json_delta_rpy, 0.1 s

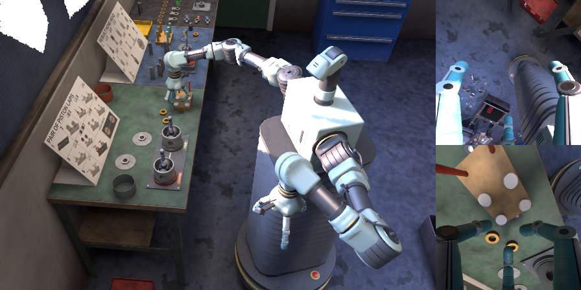R 462 -597 69, 2 7 -100, -13 99 7, 48, tips 0 -39 141, 25 14 134, -25 14 134. L 305 367 385, 0 0 -100, 72 -70 0, 142, tips 0 82 147, 71 -41 147, -71 -41 147. Base. Camera 660 926 1390, -18 -65 -73, -97 25 2

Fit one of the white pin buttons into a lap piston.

{"right": {"position": {"x": -4.2, "y": -15.7, "z": -3.8}, "grip": 0.26, "thumb": {"thumb_x": 0.0, "thumb_y": -5.3, "thumb_z": -0.3}, "index": {"index_x": 1.0, "index_y": 1.4, "index_z": 3.9}, "middle": {"middle_x": -1.0, "middle_y": 0.5, "middle_z": 3.9}}}
